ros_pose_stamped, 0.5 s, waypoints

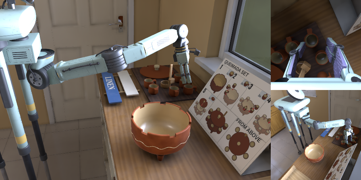R 937 -49 115, 24 -14 -96, -48 -88 1, 59. Base. Camera 420 -1077 629, 20 86 -47, 97 -22 1
pose: {position: {x: 0.9371, y: -0.0491, z: 0.1151}, orientation: {x: 0.960, y: -0.243, z: 0.134, w: 0.038}}
gripper: {position: 0.0587}
base: {forward: 0.0000, left: 0.0000, turn_left: 0.000}

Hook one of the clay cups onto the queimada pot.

pose: {position: {x: 0.9438, y: -0.0455, z: 0.1101}, orientation: {x: 0.962, y: -0.230, z: 0.143, w: 0.035}}
base: {forward: -0.0001, left: -0.0001, turn_left: 0.000}
